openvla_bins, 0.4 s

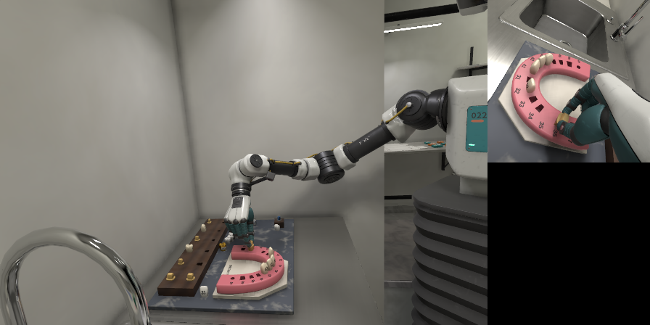R 18 238 883, 25 96 12, -35 20 -91, 3, tips 16 34 125, 16 59 126, 6 45 62, -10 43 56, -22 42 51. Base. Camera 486, -9 -98 -19

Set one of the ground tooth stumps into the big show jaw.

129 136 130 128 128 128 0 128 128 128 128 128 128 128 128 128 128 128 128 128 128 128 128 128 128
